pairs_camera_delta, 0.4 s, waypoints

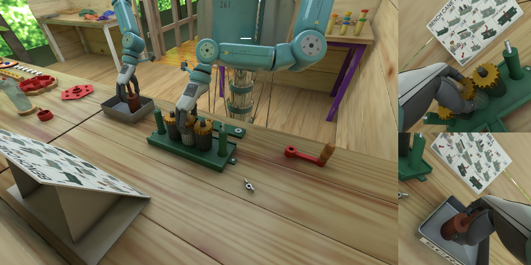R -295 -154 852, 7 76 64, -50 58 -64, 46, tips 16 15 125, 22 77 125, 4 75 126. L -35 -25 631, 3 76 65, 48 -58 66, 46, tips 15 -15 125, 21 -76 126, 3 -74 126. Base. Camera 484, -7 -76 -64

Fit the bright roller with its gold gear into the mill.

R: position x=+0 y=-4 z=-2 rotation rx=+0.0 ry=+0.0 rz=+0.1 grip=-15 thumb thumb_x=+3 thumb_y=+37 thumb_z=-11 index index_x=-1 index_y=-24 index_z=-6 middle middle_x=+1 middle_y=-15 middle_z=-4 | L: position x=+0 y=-2 z=+1 rotation rx=+0.0 ry=-0.1 rz=+0.1 grip=-15 thumb thumb_x=+3 thumb_y=-37 thumb_z=-10 index index_x=-1 index_y=+25 index_z=-7 middle middle_x=+1 middle_y=+14 middle_z=-4 | base forward=+0 left=+0 turn_left=+0.0
